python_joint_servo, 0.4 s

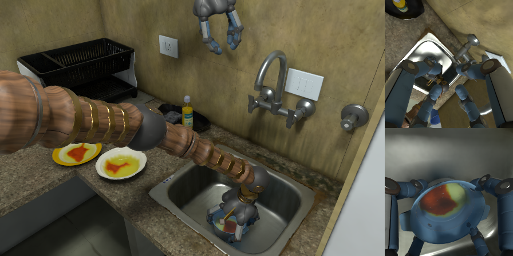R joints -22 59 114 49 116 64 90, 730 -224 707, 0 28 -96, 71 68 20, 115, tips 0 -67 179, 66 -1 179, 0 68 179, -67 -1 179. L joints 14 105 -99 67 -77 70 54, 874 -50 1311, 24 -20 -95, 97 5 23, 48, tips 0 33 179, 34 0 179, 0 -34 179, -33 0 179. Torso joints 503. Camera 125 -584 1589, 62 56 -55, 67 -74 0
right.servo_j([-0.380, 1.031, 1.989, 0.854, 2.022, 1.116, 1.565])
right.gripper.move(0.115)
right.move_thumb(0.000, -0.067, 0.179)
right.move_index(0.066, -0.001, 0.179)
right.move_middle(0.000, 0.068, 0.179)
right.move_ring(-0.067, -0.001, 0.179)
left.servo_j([0.246, 1.829, -1.726, 1.174, -1.342, 1.218, 0.945])
left.gripper.move(0.048)
left.move_thumb(0.000, 0.033, 0.179)
left.move_index(0.034, 0.000, 0.179)
left.move_middle(0.000, -0.034, 0.179)
left.move_ring(-0.033, 0.000, 0.179)
torso.move(0.503)

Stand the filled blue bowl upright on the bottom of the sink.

right.servo_j([-0.377, 1.030, 1.989, 0.850, 2.023, 1.116, 1.565])
right.gripper.move(0.119)
right.move_thumb(0.000, -0.069, 0.179)
right.move_index(0.068, -0.001, 0.179)
right.move_middle(0.000, 0.070, 0.179)
right.move_ring(-0.069, -0.001, 0.179)
left.servo_j([0.245, 1.829, -1.726, 1.173, -1.342, 1.218, 0.944])
left.move_middle(0.000, -0.035, 0.179)
left.move_ring(-0.034, 0.000, 0.179)
